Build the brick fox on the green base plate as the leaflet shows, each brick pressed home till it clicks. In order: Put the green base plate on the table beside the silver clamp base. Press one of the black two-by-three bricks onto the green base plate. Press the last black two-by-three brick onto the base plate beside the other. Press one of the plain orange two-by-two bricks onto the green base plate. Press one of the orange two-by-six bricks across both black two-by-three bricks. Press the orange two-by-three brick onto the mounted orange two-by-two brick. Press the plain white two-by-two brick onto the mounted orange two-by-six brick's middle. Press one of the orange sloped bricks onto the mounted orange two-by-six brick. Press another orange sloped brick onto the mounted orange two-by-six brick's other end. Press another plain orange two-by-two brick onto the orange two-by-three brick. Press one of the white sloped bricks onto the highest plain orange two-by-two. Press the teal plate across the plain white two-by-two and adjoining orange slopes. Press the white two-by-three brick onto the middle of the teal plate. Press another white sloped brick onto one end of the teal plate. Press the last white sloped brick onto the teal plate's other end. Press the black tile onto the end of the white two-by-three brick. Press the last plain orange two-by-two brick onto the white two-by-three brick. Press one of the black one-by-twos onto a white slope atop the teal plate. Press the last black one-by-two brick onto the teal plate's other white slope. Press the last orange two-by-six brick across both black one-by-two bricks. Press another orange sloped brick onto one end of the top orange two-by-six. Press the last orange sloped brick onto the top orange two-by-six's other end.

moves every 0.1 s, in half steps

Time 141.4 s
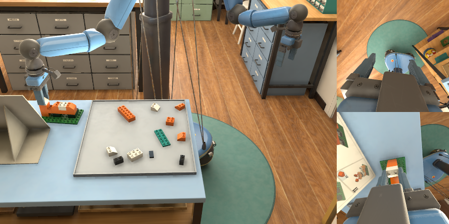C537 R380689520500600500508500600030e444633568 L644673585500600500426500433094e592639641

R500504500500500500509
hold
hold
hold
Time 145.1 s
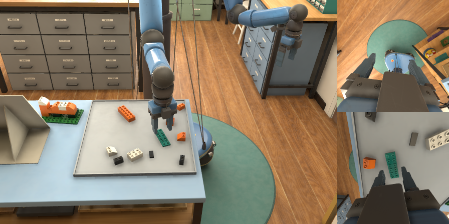C537 R502695484500600500408500462047e490641563 L644673585500600500426500433094e592639641

hold
hold
R500514500
R498526501
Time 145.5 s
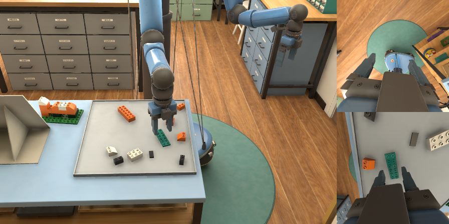C537 R502697484500600500408500462047e490641563 L644673585500600500426500433094e592639641

R499530503
R500528500
R500528500
R500526500500502500474
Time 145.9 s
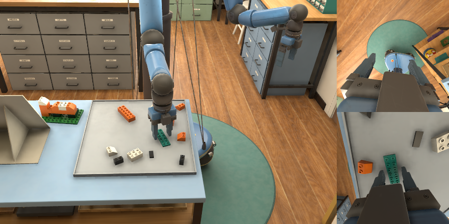C537 R502703484500600500408500462047e490641563 L644673585500600500426500433094e592639641

R500520500
R499512498
R500506500
hold
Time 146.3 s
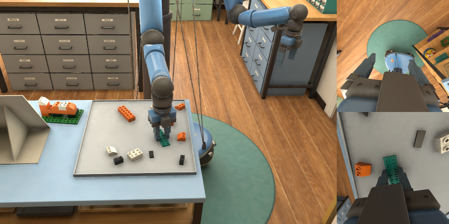C537 R502705484500600500407500462031e490641563 L644673585500600500426500433094e592639641

R500502500500500500469
hold
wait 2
R500482500
R498462501
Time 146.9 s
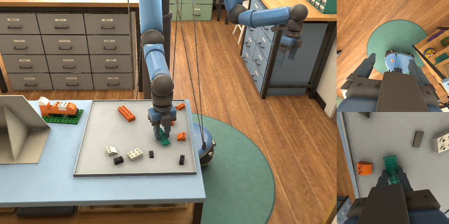C537 R502702484500600500407500462031e490641563 L644673585500600500426500433094e592639641

R487452506500498500500
R471450510500494500500
R442456518500486500500
R419466527500478500500
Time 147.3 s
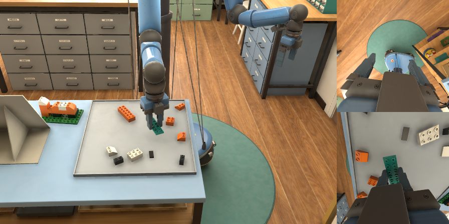C537 R493691487500600500411500455031e488643566 L644674585500600500426500433094e592639641

R406478533501474502500
R403484533501470502500
R402488531501468502500
R403488533501466502500
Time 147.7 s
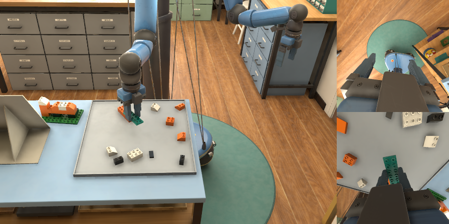C537 R472687494500600500423500436031e482645572 L644673585500600500426500433094e592639641

R405488531500464500500
R407488530500464500500
R410490531501466502500
R410490531501466502500
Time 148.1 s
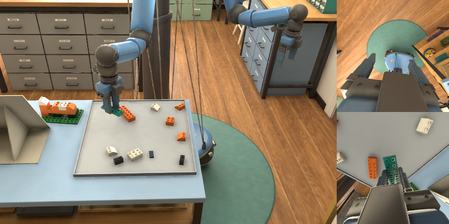C537 R451684501501600500443500418031e477645575 L644673585500600500426500433094e593639641

R408488529501464502500
R407486530499464503500
R405488531498466501500
R403488533500466500500
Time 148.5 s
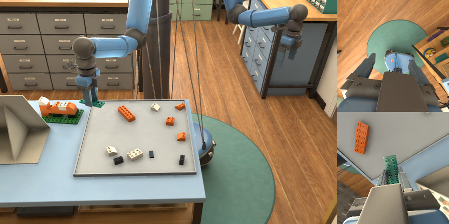C537 R430681508501600499467500405031e471644575 L644674585500600500426500433094e592639641

R403486533501468502500
R403488533501470502500
R403494533501474502500
R407500530501478502500
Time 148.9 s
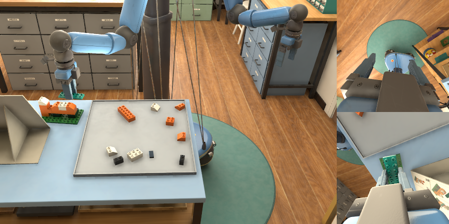C537 R409678515500600500488500401031e462642573 L644673585500600500426500433094e592639641

R427514524500486500500
R453528516
R477526506
R494518502
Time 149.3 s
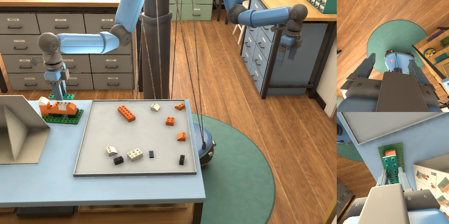C537 R400683518501600500493500400031e457640572 L644673585500600500426500433094e592639641

R500512500
R503508501
hold
hold
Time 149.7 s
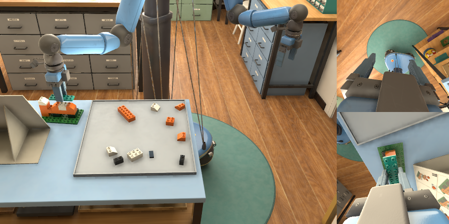C537 R400684518500600500493500400031e457640573 L644673585500600500426500433094e592639641

hold
R500512500
R502522499
R502524499
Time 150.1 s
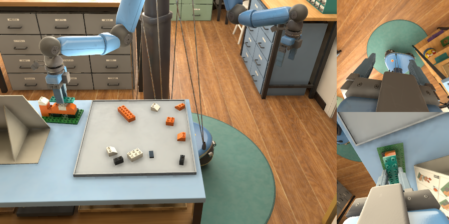C537 R400686518500600500492500400031e457640573 L644673585500600500426500433094e592639641

R500524500
R500520500
R500514500
R500514500
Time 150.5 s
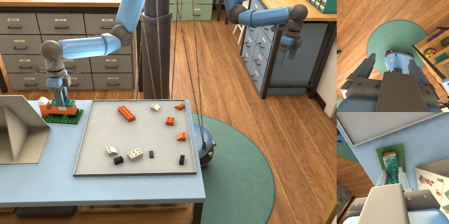C537 R400690518500600500492500400031e458641573 L644673585500600500426500433094e592639641

R500516500
hold
R501514502500500500500
hold
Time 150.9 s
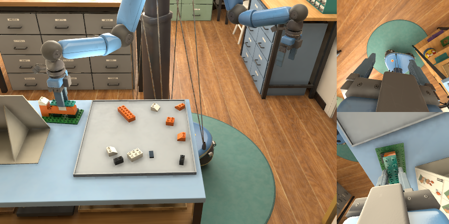C537 R400690518500600499492499400031e458641573 L644674585500600500426500433094e592639641

hold
R501520502
R500524500
R500530500
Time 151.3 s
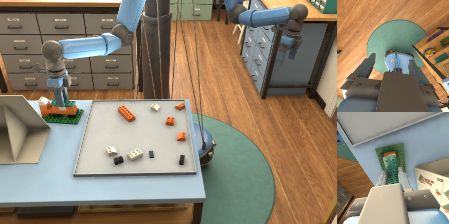C537 R400690518499600499492499400031e458641573 L645674585500600500426499433094e592639641

R500534500
R501530502
R501528502
R501518502
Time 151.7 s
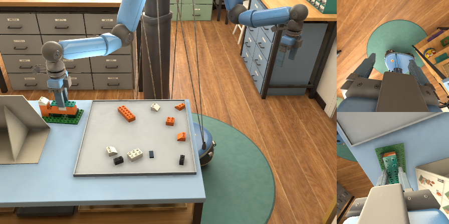C537 R400691518499600499492499400031e458641573 L644674585500600500426500433094e592639641

R501506502
R501504502
hold
R501504502
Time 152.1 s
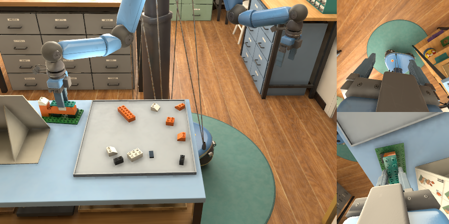C537 R400691518499600499492499400031e458641574 L644673585500600500426500433094e592639641

hold
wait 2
R500504500502500499510
R500504500502500499509
hold
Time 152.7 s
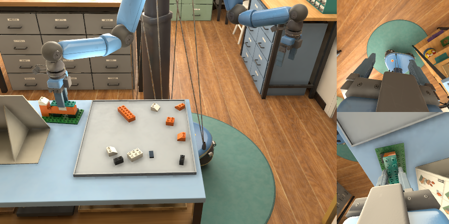C537 R400691518499600500492500400031e458641573 L644673585500600500426500433094e592639641

hold
hold
hold
R500498500
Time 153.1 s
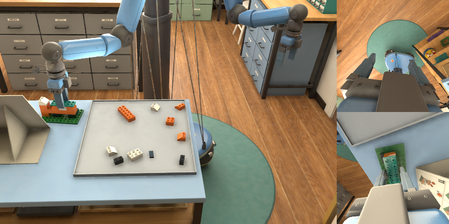C537 R400691518500600500492500400040e458641573 L644673585500600500426500433094e592639641

R500482500
R507466495500500500508
R528462478500496500500
R553466461500490500500
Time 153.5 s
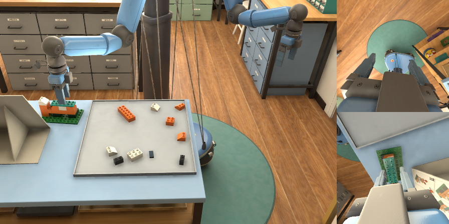C537 R405684515500600500495500400040e459641572 L644673585500600500426500433094e592639641

R573480447500482500500
R583494438500478500500
R588502434500476500500
R588506434499474498500
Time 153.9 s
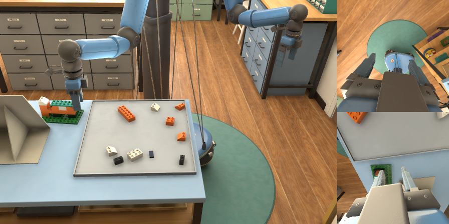C537 R424682501499600500512500401048e465641568 L644673585500600500426500433094e592639641

R587510435499472498500
R587510435500472500500
R588510434500472500500
R588510434499472498500
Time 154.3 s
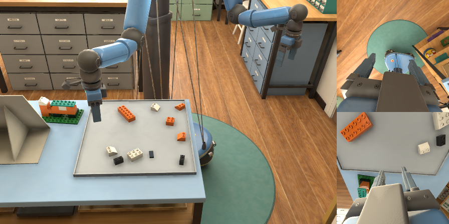C537 R443684487499600500533500406048e470640562 L644673585500600500426500433094e592639641

R588512434499472498500
R587510435499472498500
R587510435499474498500
R587510435500476500500
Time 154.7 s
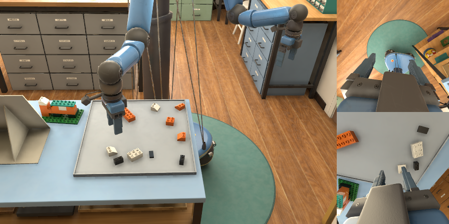C537 R463686473500600500552500414048e476635552 L644673585500600500426500433094e592639641

R587514435500478500500
R582522439499482498500
R565534453499490498500
R542540469
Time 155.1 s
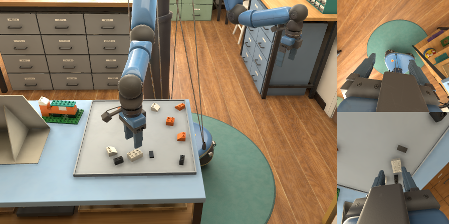C537 R479691461500600501561501421048e482628541 L644674585500600500426500433094e592639641

R519532485497500499500
R504520495
R498512501
R497506499
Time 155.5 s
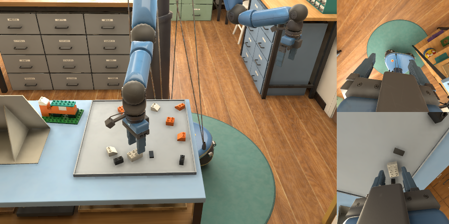C537 R480695460500600500561500421048e483626539 L644673585500600500426500433094e592639641

hold
hold
R500504500
hold
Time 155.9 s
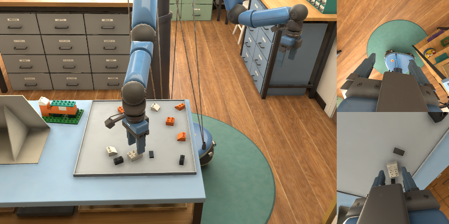C537 R480695459500600500561500421048e483626539 L644674585500600500426500433094e592639641

hold
hold
R500508500
R500518500
R500524500
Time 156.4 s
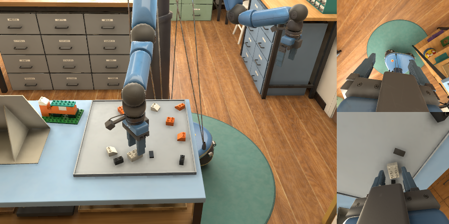C537 R480697460500600500561500421048e483626539 L644673585500600500426500433094e592639641

R500526500
R500526500
R500526500500500500474
R500520500
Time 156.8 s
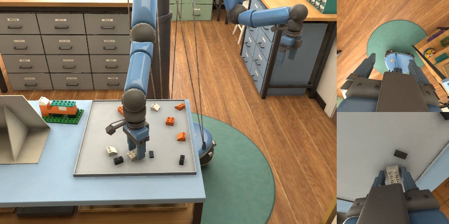C537 R480703460500600500561500421048e483625537 L644673585500600500426500433094e592639641

R499512498
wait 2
R500502500500500500490
R500502500500500500490
R500502500500500500490
hold
